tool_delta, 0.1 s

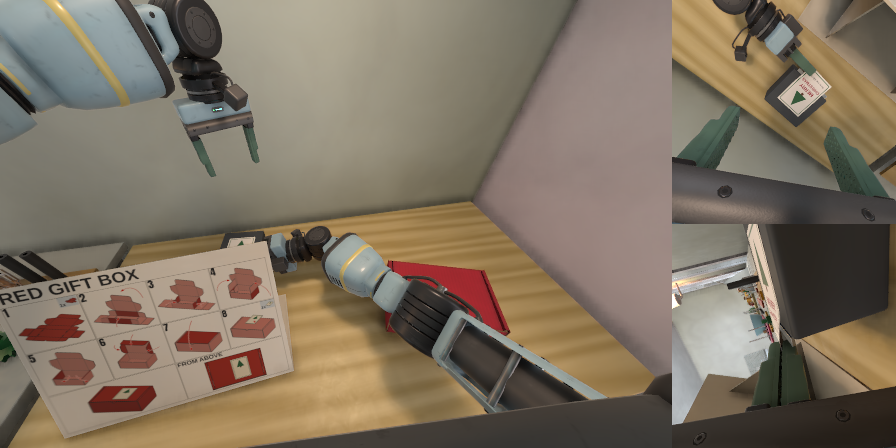R -240 493 374, -96 25 -11, 25 97 2, 0. L -211 221 423, 1 100 0, -79 1 -61, 80. Base. Camera 574, 0 68 73, 100 0 0

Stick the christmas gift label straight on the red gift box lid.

R500497499500500500504 L500500500 B500500500
